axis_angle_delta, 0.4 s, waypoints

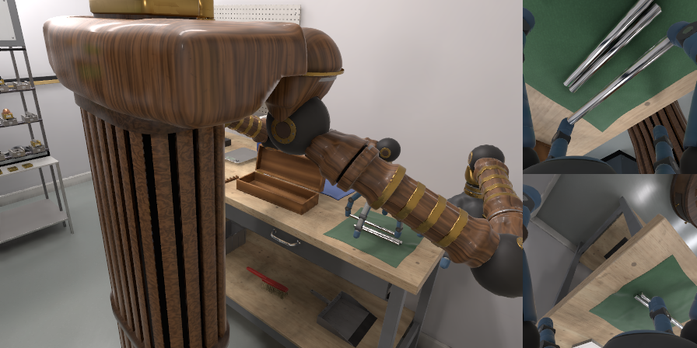R 602 -476 125, 0 0 -100, -7 100 0, 195, tips 0 -110 179, 146 0 157, 0 109 179, -146 0 157. L 626 -182 65, -2 2 -100, 8 -100 -2, 173, tips 0 97 180, 115 0 177, 0 -96 180, -116 0 177. Base. Camera -436 -684 724, 64 66 -40, 73 -69 3

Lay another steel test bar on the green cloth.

right position: 0.0 0.1 0.0; rotation: 0.07 -0.42 0.90 0.7; thumb: 0.0 0.0 0.0; index: 0.0 0.0 0.1; middle: 0.0 0.0 0.0; ring: 0.0 0.0 0.1
left position: 0.6 -1.3 -4.0; rotation: -0.58 -0.81 -0.04 1.4; gripper: 15.9; thumb: 0.0 -3.4 0.1; middle: 0.0 5.0 -0.2; ring: 0.0 0.0 0.0
base: 0.0 0.0 0.0
